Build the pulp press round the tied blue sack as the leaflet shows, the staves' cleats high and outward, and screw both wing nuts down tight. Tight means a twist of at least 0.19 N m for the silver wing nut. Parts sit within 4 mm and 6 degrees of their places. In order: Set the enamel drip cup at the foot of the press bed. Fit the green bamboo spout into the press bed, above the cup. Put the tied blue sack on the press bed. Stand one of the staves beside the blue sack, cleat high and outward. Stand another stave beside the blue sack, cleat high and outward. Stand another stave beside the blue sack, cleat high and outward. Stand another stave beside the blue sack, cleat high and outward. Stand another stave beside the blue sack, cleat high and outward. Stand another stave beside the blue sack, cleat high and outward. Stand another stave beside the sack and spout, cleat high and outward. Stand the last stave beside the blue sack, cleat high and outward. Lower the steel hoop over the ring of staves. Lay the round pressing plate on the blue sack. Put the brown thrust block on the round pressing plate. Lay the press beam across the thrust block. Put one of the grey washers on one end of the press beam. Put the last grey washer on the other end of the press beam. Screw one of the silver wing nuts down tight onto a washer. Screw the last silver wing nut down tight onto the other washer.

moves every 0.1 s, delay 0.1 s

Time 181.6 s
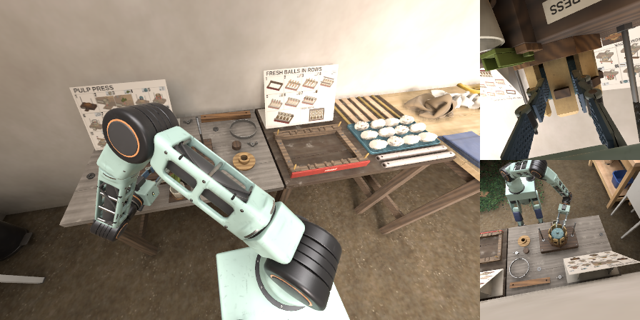C551 R426637357521521596402500521040e460551307

R499489487e498489487
R504485483499501500484e501482483
R513481480498501500500
R527480482496502500500
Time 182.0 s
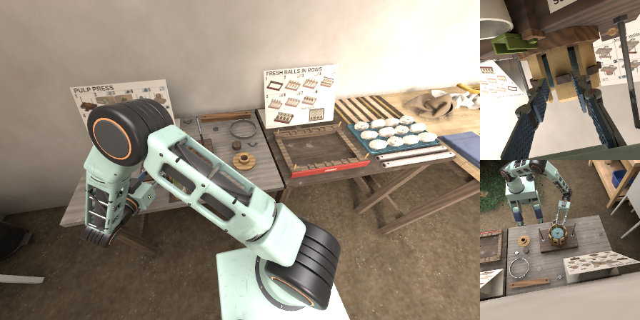C551 R427631351521522595402500521036e460546303

R541483487494503500500
R551489496493504500500
R558495506493505501500e535470510
R560501517492506501500e537474514
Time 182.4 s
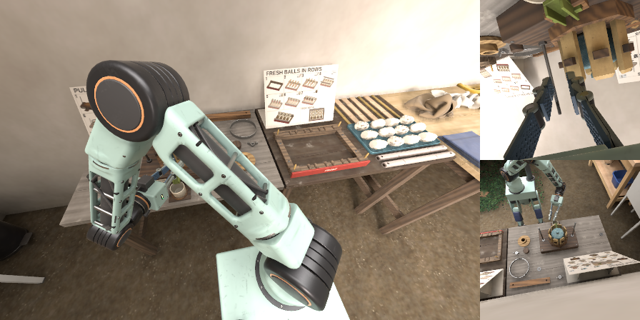C551 R445625346524530592403502524024e470532302

R558505526492507500500e536479514
R554509532493507500500e534485515
R549512538493506501500
R547513543493506501500
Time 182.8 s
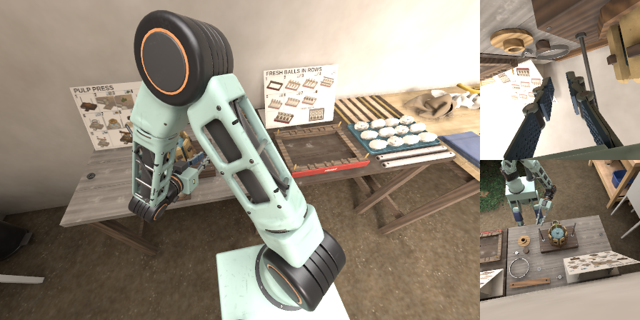C551 R469628358531540586405504532024e486523308

R544513546494506502500
R540514548494506502500
R538514550494506503500
R536513551494506503500
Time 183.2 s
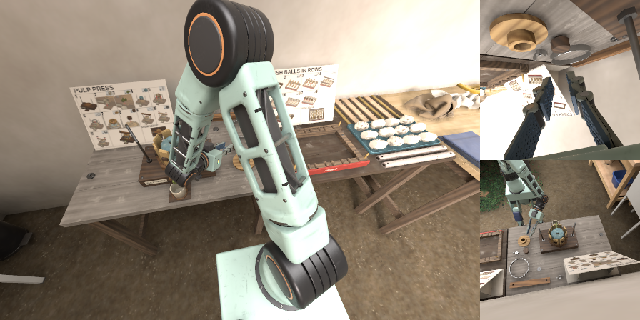C551 R488634379537549579409505540024e498521315

R536512553494505504500
R534512553494505505500e528507520
R535512554494505506500
R532513552494505506500
